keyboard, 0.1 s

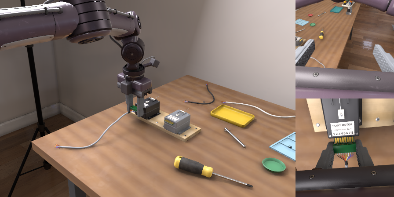R -32 488 908, 3 100 4, 73 0 -69, 37. L -426 174 765, 84 23 -49, -51 1 -86, 110. Base. Camera 535, 1 44 90, 100 -2 0

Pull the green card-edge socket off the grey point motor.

R> d2 w1 x10
